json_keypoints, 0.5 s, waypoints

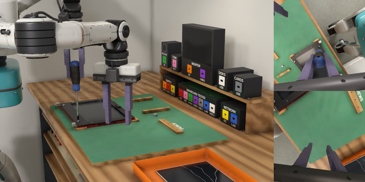R 395 -332 98, 0 0 -100, 82 -57 0, 50. L 311 -101 194, 0 0 -100, -95 32 0, 31. Base. Camera 112 -1463 489, 28 93 -25, 96 -29 -2
{"right": {"points": [394.3, -331.6, 218.1, 365.9, -312.1, 98.0, 423.3, -351.7, 98.2]}, "left": {"points": [310.4, -100.7, 313.9, 286.5, -92.9, 193.8, 334.9, -109.1, 194.0]}, "base": [0.0, 0.0, 0.000]}

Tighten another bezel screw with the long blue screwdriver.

{"right": {"points": [394.3, -331.8, 218.3, 365.9, -312.2, 98.2, 423.3, -351.8, 98.4]}, "left": {"points": [308.2, -102.0, 314.0, 301.3, -109.3, 194.0, 315.2, -94.4, 194.0]}}
